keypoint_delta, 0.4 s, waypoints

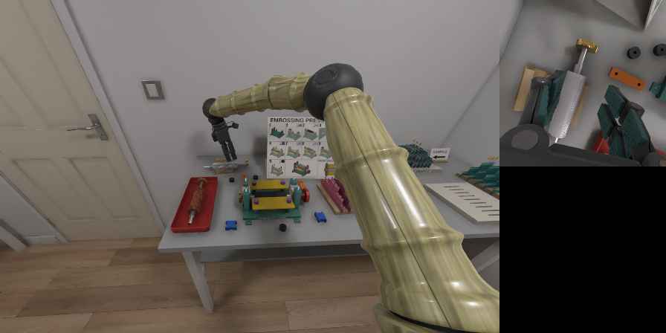R -96 407 731, 25 97 5, 19 0 -98, 60. Base. Camera 510, 0 55 83, 100 0 0

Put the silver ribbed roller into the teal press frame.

R502501519446508490439508488 B500500500
